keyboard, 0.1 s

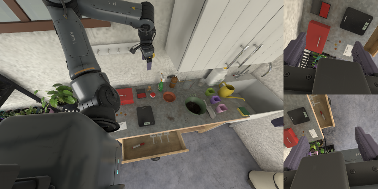R 224 138 -4, 0 100 0, 8 0 -100, 94. L 33 413 555, 6 99 13, 29 11 -95, 94. Base. Camera 1125, 0 82 57, 100 0 0

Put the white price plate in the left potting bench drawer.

L> a13 f12 s9 k1 q1 l1
